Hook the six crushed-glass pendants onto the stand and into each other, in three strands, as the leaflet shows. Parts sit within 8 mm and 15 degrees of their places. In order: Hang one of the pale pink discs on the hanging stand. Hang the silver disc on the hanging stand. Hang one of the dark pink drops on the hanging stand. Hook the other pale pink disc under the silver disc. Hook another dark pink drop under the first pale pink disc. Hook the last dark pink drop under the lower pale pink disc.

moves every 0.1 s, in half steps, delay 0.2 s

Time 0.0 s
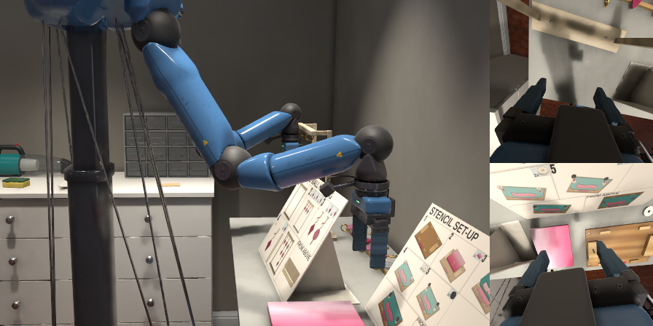C509 R564588503500600500512500401094e494547538 L541588711500600500512500401094e471554682

hold
R493498494500504500500 L492500498501500498500
R481498484499510498500 L481502493500502494500
R465498469497516495500 L463504483501504490500
R448496454496524493500 L444506476502506486500
R435492444494530490500 L437508474501506482500
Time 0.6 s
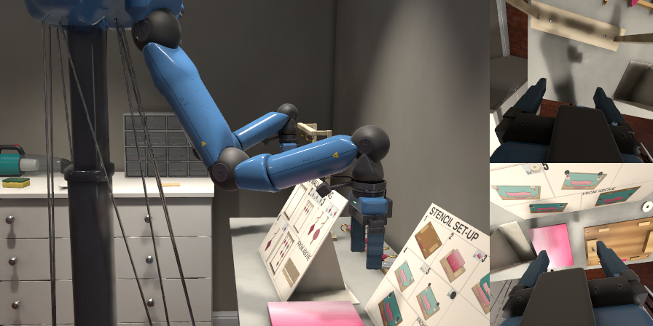C509 R560588500502600499505499400094e491549537 L537589710504600500511500401094e465557680

R429492443494532490500 L435508472501506482500
R427490442496534493500 L446506477502504486500
R427490442495534495500 L463506485501504490500
R430490445495532495500 L478504490500502494500
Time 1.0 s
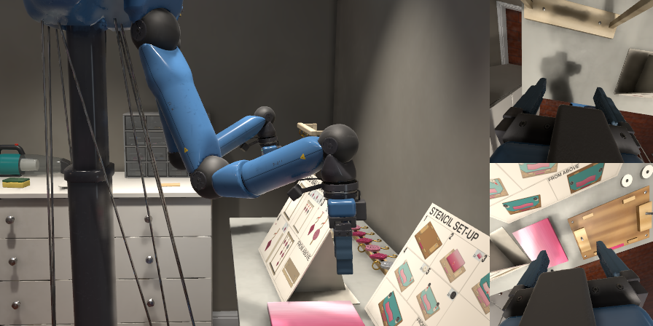C509 R544586487508600494480496402094e480554536 L523590704517598501507500400094e446562672

R433488448495532495500 L487504494
R442488455495528495500 L493502496501502498500
R455492467497520497500
R469494479499512498500 L500498500500500500500
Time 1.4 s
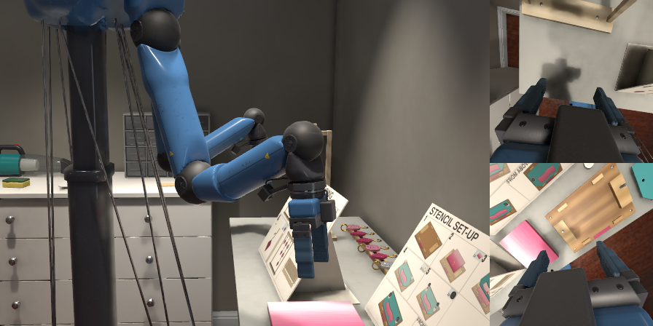C509 R530583475511599489457494410094e473556535 L520591702521598501505500400094e440563670

R482496489498508499500
R493498494
hold
R500500500500500500500
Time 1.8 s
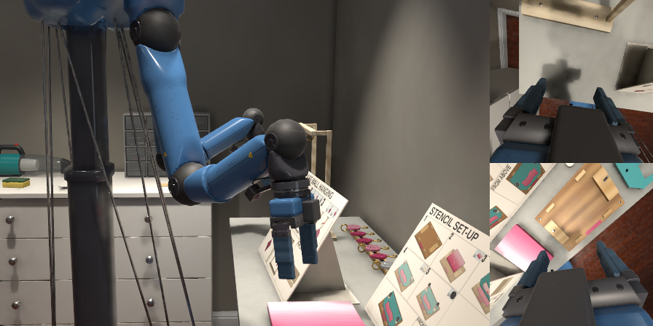C509 R525582472511598487451494413094e471556535 L520591702521598501505500400094e440563670

hold
hold
B502502502
B508506505
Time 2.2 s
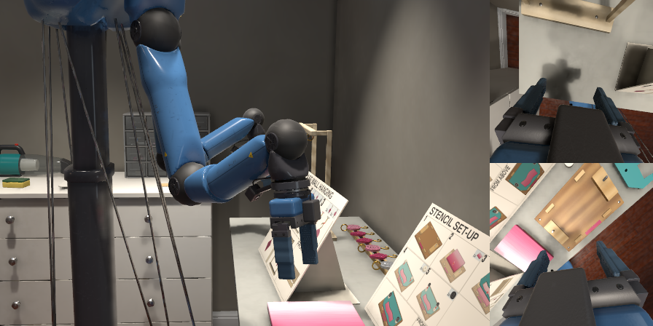C509 R525582472511598487451494413094e471556535 L520591702521598501505500400094e440563670

B517511510
B524515515
B528519519
B531522521
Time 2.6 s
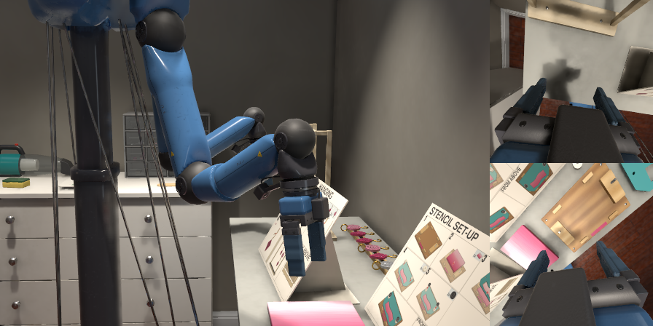C509 R535582479512598487454494412094e479556541 L522590709521598502508501400094e444563675

B533522521
B531521520
L496498499 B527519518
B521515514
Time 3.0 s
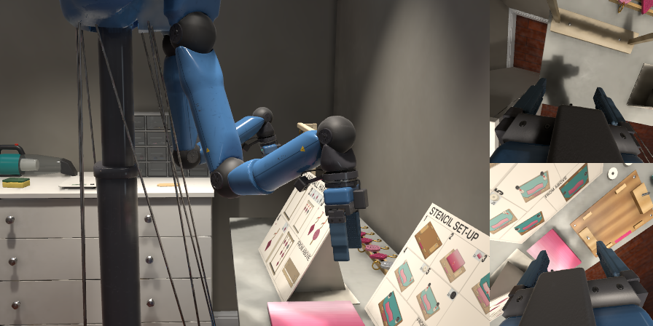C509 R557582499512598488459494409094e496556557 L530591728520598503514500401094e453563688

B514509510
B507504505
hold
hold
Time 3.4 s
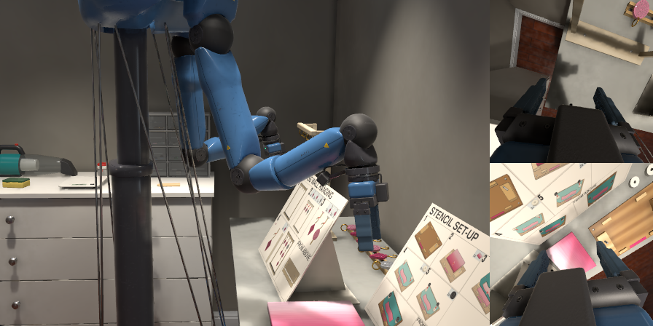C509 R567582510512598488462493408094e504556565 L532591737520598503518500402094e457563695

hold
hold
hold
hold
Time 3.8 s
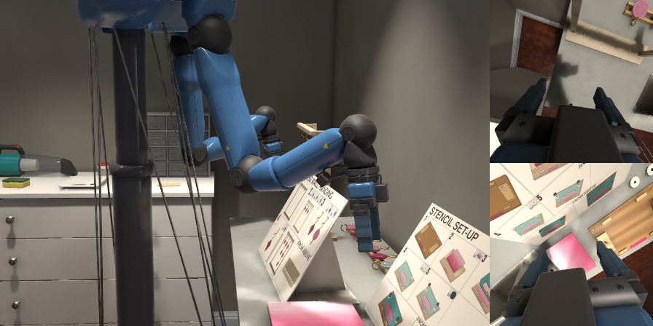C509 R566583508513598488462494408094e504556564 L531591736521598504518500402094e457563694

hold
hold
hold
R498506499e500506500 L500506500e500506500
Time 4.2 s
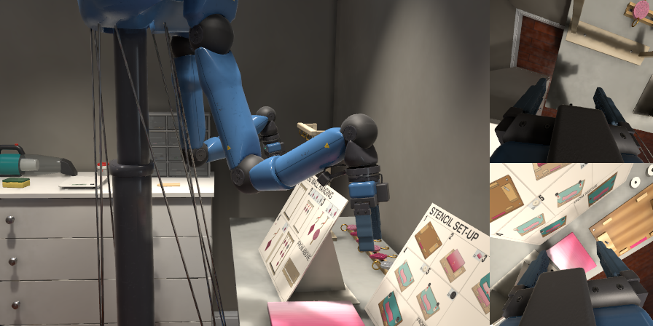C509 R566582509513598488462494408094e504556565 L532591737520598504518500402094e457563695

R500518500e500520500 L500520500e500520500
R501532503e500534500 L500534500e500534500
R502544501e499540502 L500544500e498540499
R500552500e497542503 L500550500e496540498
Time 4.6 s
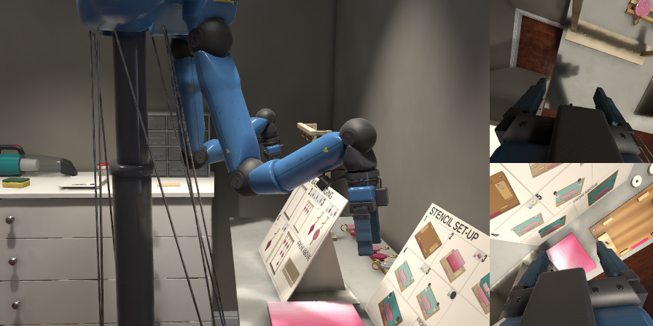C509 R566587509513598488462494408094e504560565 L532595736520598504518500402094e457567694

R498546499e497540501 L500544500e498540499
R498540499e500540500 L500540500e500540500
R500538500e500540500 L500540500e500540500
R500538500e500540500 L500540500e500540500
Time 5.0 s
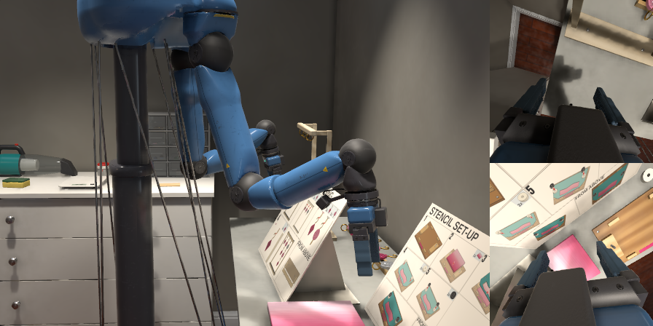C509 R566597509513599488462494408094e503570565 L532606736520598504518500402094e456576694

R500538500e500540500 L500538500e500540500
R500538500e500540500 L500538500e500540500
R500530500e503538497 L500530500e502540501
R500516500e504530495 L497516501e506532502
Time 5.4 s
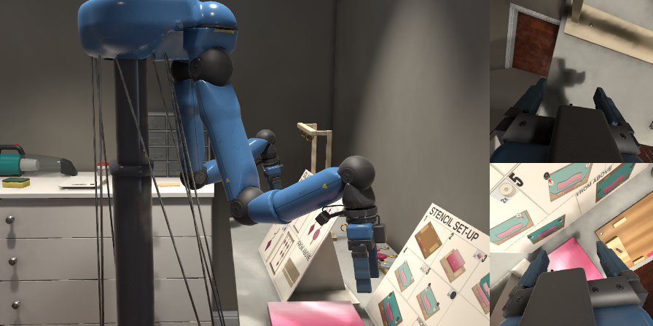C509 R566606509513598488462494408094e503579565 L532615737520598504518500402094e456585694

L499504502
hold
hold
hold
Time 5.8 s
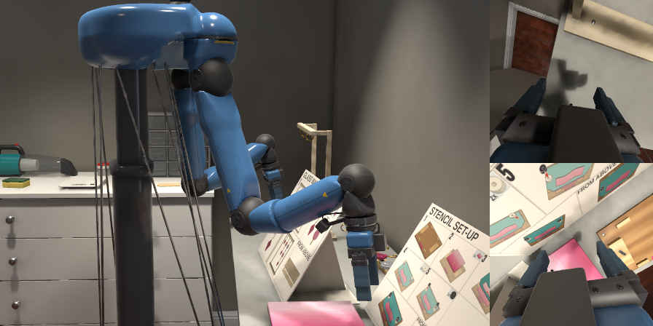C509 R566608509513598488462494408094e504582564 L532617737521598504518500402094e457589695

hold
L514506488500504500500
L530512476499506497495
L550516463498510495500
L566520452498516495485
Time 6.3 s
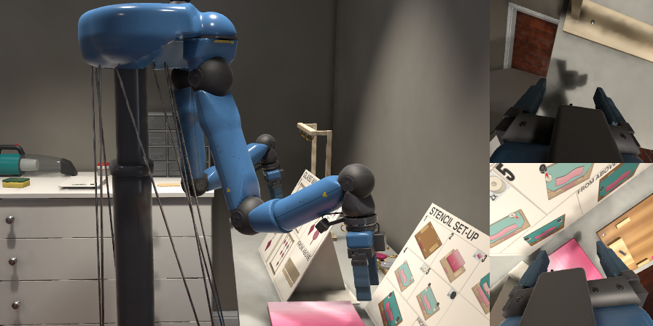C509 R566608509513598488462494408094e504582564 L534618735521598503516500401094e458589695

L577524446495518496500
L584522444493518495481
L588516450493518497500
L591510458493518501496
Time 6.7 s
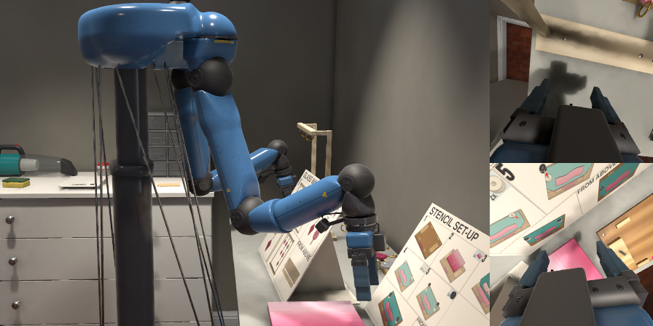C509 R566608509513598488462494408094e504582564 L549622724524597498504497400072e465588697

L595504464491518505500
L596500467490518509500
L592494461494516510500
L587488452500514511500
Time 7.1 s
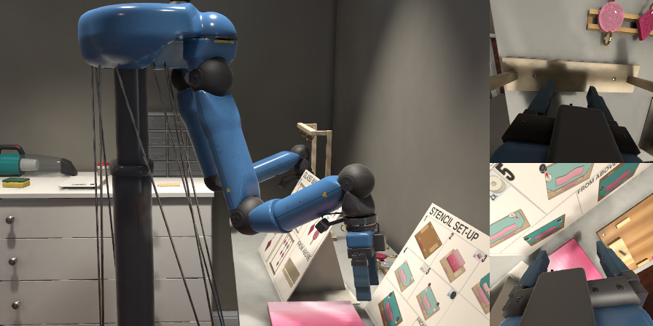C509 R566608509513598488462494408094e504582564 L570625716521597489491491401065e485582701

L579484451507510509500
L573482455513508505500
L561486467514504502500
L545492480513502501500
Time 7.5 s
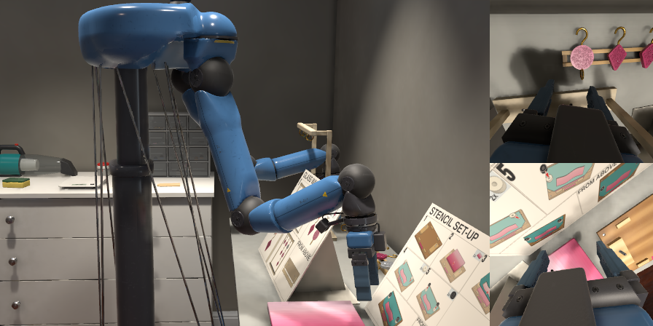C509 R566608509513598488462494408094e504582564 L589622706511599490482492402065e505571699

L529496488508502501500
L516498494504502500500
hold
hold
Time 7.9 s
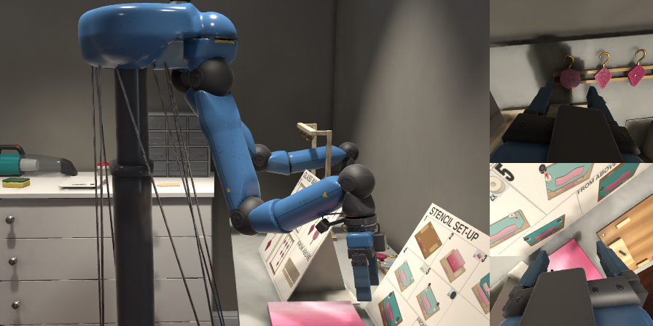C509 R566608509513598488462494408094e504582564 L598621701509600497480499402065e513566696

hold
R500500500 L500500500
L500502500
L501512503
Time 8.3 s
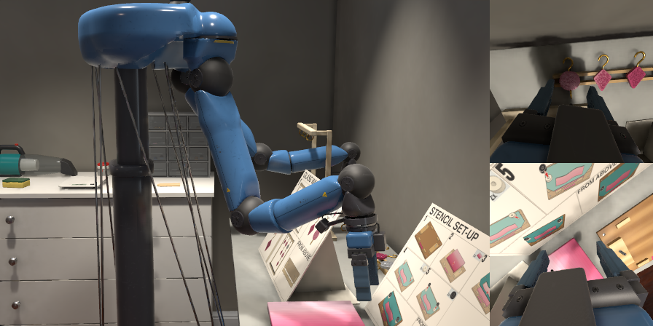C509 R566608509513598488462494408094e504582564 L598621701510599498480500402065e513566696

L500526504
L500530504
L500530504
L501526503
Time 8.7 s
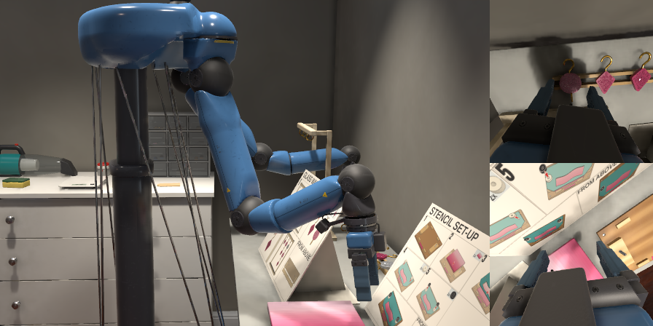C509 R566608509513598488462494408094e504582564 L598626702510599498480500402065e513565697

L500522500
L498516499
L500510500
hold
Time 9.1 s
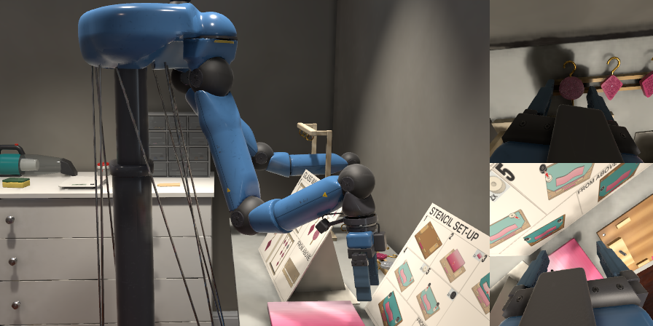C509 R566608509513598488462494408094e504582564 L599631702510599498480500402065e513565697

L500500500
L500500500500500500477
hold
hold
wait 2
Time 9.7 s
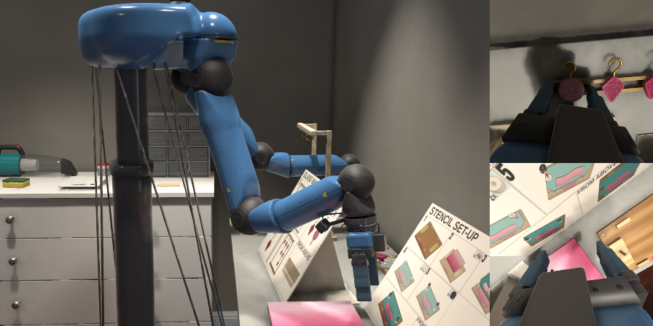C509 R566608509513598488462494408094e504582564 L599632702510599498480500402061e513565697

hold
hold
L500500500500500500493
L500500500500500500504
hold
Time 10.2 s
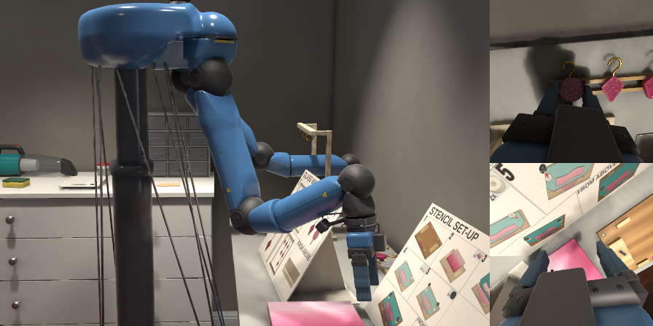C509 R566608509513598488462494408094e504582564 L599632702510599498480500402047e514565697

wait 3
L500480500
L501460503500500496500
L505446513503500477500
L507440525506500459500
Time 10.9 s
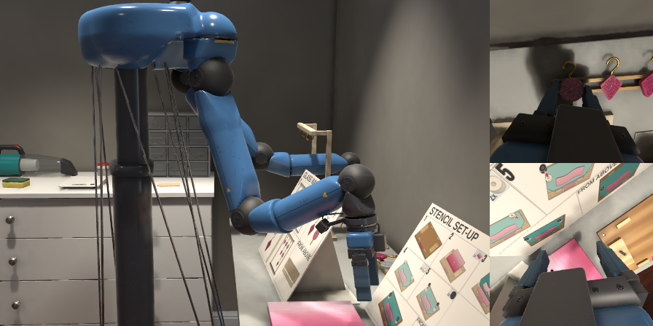C509 R566609509513599488462494408094e504582564 L599627702512599498480500402047e512566697

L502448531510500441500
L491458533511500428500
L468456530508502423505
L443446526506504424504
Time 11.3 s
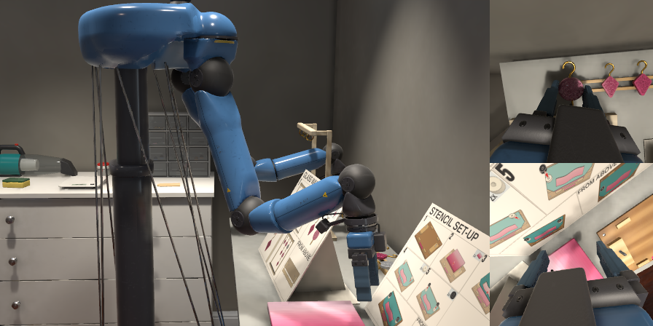C509 R566609509513599488462494408094e504582564 L599616708550586504483515403047e491580696

L422432519503506430500
L413420511500508437500
L411414506497506445500
L410414503498504449500
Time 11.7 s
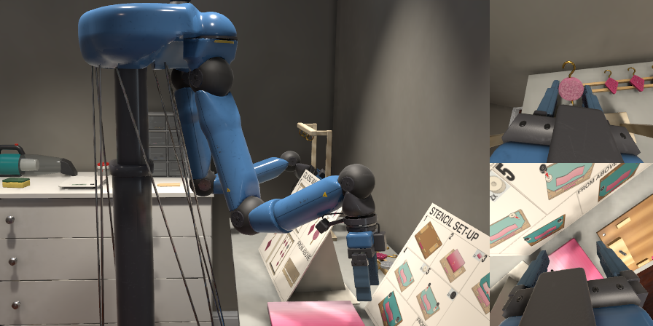C509 R566608509513599488462494408094e504582564 L583602712587550503489525404047e456589693

L411412500499502452500
L412410498500500454500
L415412495499498456500
L422416495499498461500
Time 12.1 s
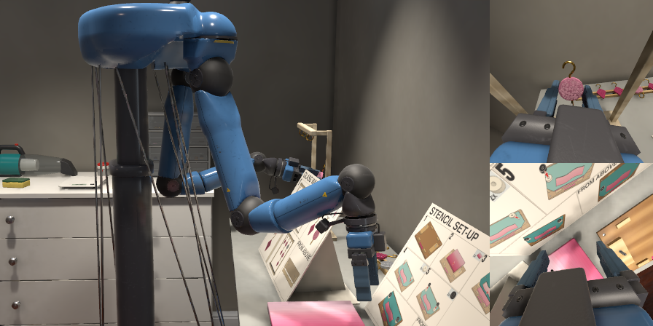C509 R566608509513599488462494408094e504582564 L563582712599516501496527404047e432586684

L439432496500498470500
L460450498499496478500
L477468499499498487500
L487482499500500494500
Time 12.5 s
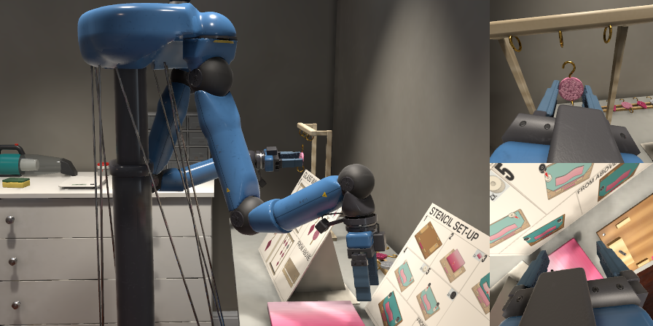C509 R566608509513598488462494408094e504582564 L550567711600493503505526404047e419581676

L494492500
hold
L500500500
hold
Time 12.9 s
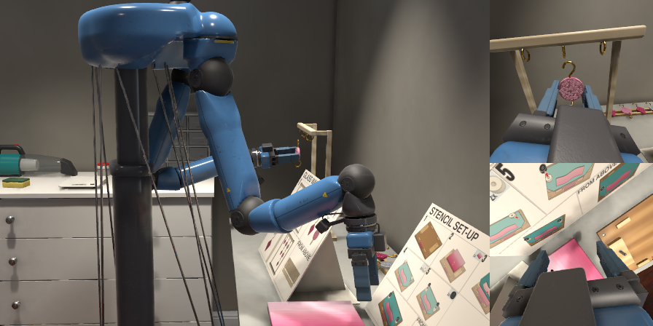C509 R566608509513598488462494408094e504582564 L548565711599490503505526404047e417580675

hold
L504496500507500499500
L509490499515498500500
L513486499523498501500
L517484501528500501500
L519484501530500502500
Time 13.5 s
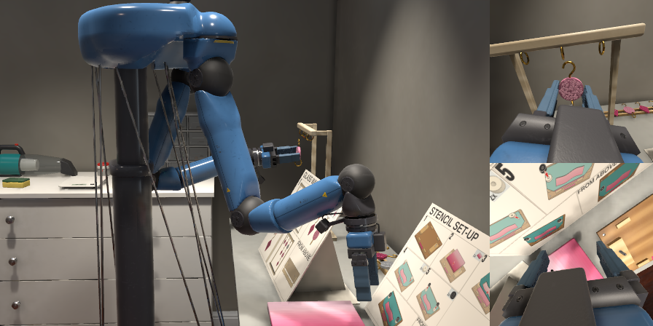C509 R566608509513598488462494408094e504582564 L549564711599490503506534406047e419581677

L519484501530498502500
L519486506525498502500
L519488512519500501500
L512494518
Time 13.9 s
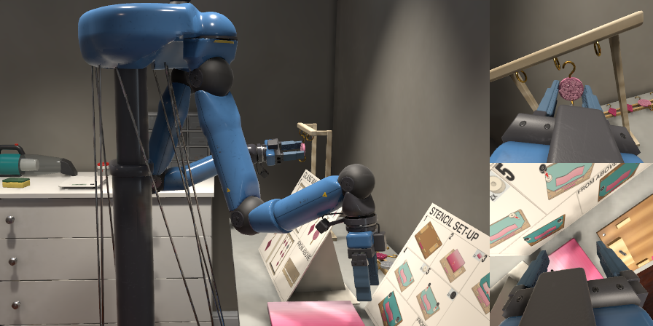C509 R566608509513598488462494408094e504582564 L554560711600491501506554416047e424584679

L504502521496500500500
L498504514487500499500
L498504506486500498500
L500504500483500499500
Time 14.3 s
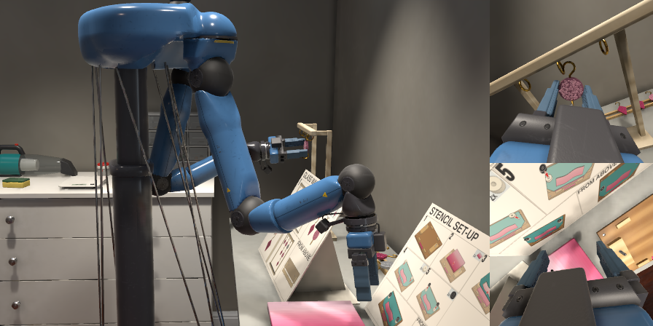C509 R566608509513598488462494408094e504582564 L556560715600492501506557418047e428585679

L501504498483500499500
L499504497483500499500
L500504496483500499500
L500504496483500499500
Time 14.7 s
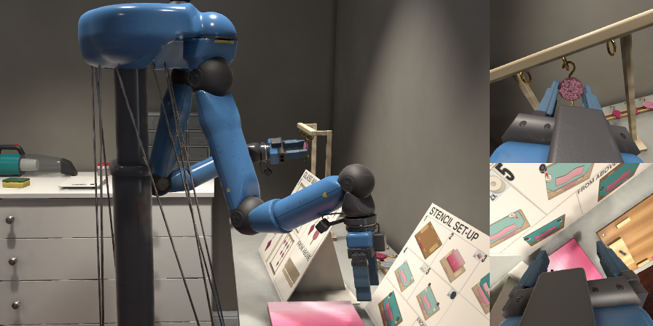C509 R566608509513598488462494408094e504582564 L556561715600491502506546411047e427584679

L500504496485500500500
L500502496486500498500
L500500496486500498500
L500500496487500499500
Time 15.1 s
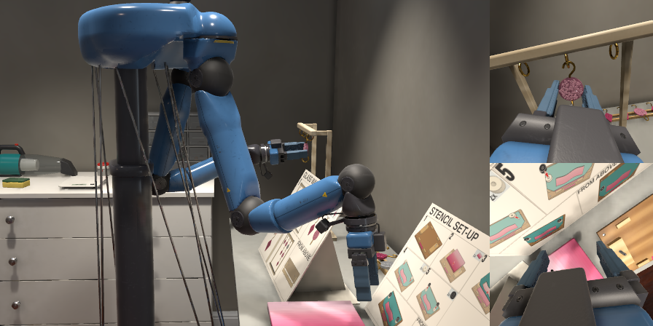C509 R566608509513598488462494408094e504582564 L556562714600491503506534406047e426584680

L500500496491500501500
L501500498496500500500
L500500500
hold
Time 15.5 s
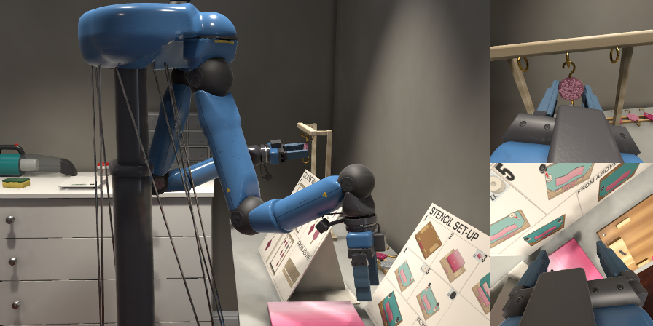C509 R566608509513598488462494408094e504582564 L556562713599490504507526404047e425584680

hold
L500500500500500500514
hold
hold
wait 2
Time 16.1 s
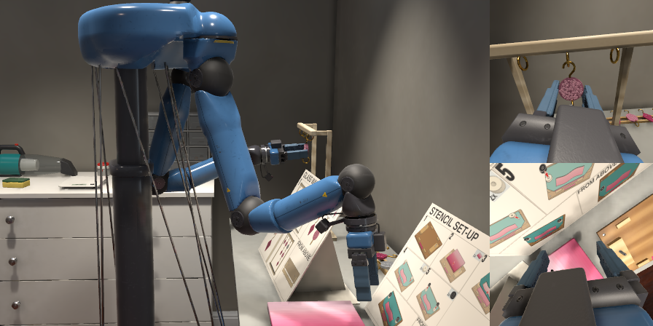C509 R566608509513598488462494408094e504582564 L556562713599490504507526404047e425584680

hold
L491500501
L477502499499500502500
L466514494499496508500
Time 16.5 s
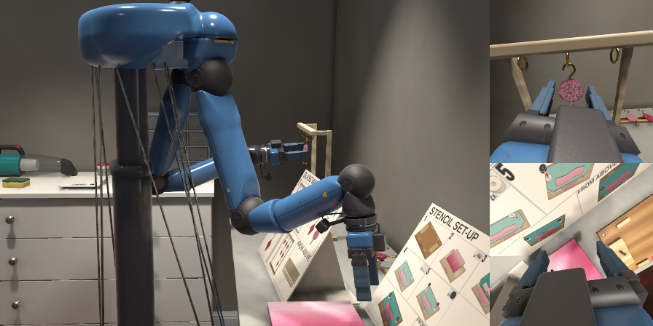C509 R566608509513598488462494408094e504582564 L555562713599490504507526404061e425584680

L463532489497492518500
L470546489494490526500
L479554493494490530500
L486558496493490532500
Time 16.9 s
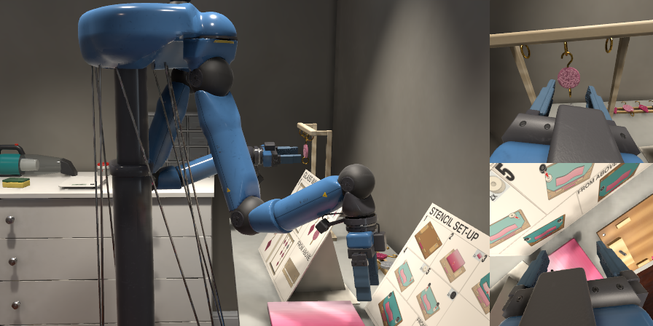C509 R566608509513598488462494408094e504582564 L548569711600503509508524403061e416580678

L487562499493488532500
L481576509489482541500
L470596524485476557500
L454602537481472566500
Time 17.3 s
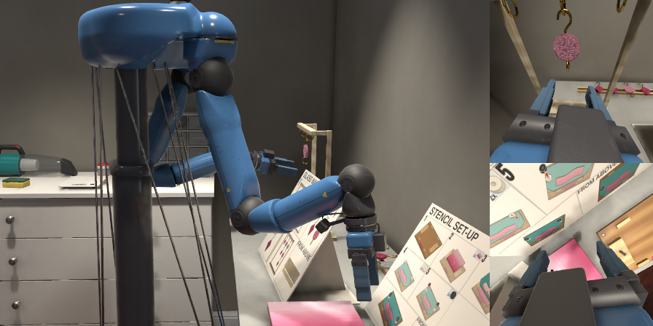C509 R566608509513599488462494408094e504582564 L544583711594530517512520403061e413579682

L436598545478470567500
L422584547479472561500
L415570547480476552500
L425552538483482541500
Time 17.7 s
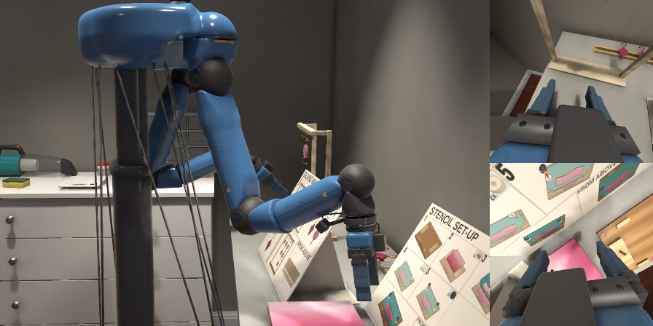C509 R566608509513598488462494408094e504582564 L531605720564572526524513404061e419582681

L443534528488490530500
L463522517492494518500
L478512510496496509500
L489506506498498506500
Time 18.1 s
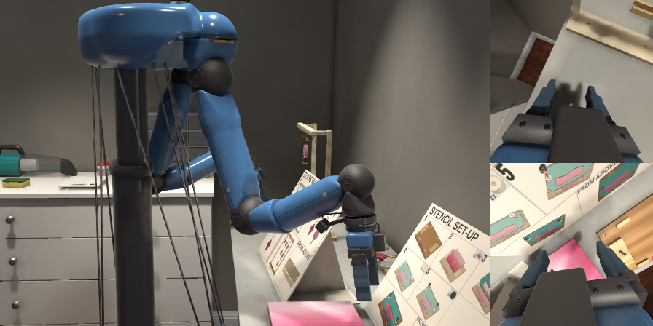C509 R566608509513598488462494408094e504582564 L517613726543587523531510405061e424583677

hold
hold
hold
R500496500 L500496500
R500486500e500486500 L500486500e500486500
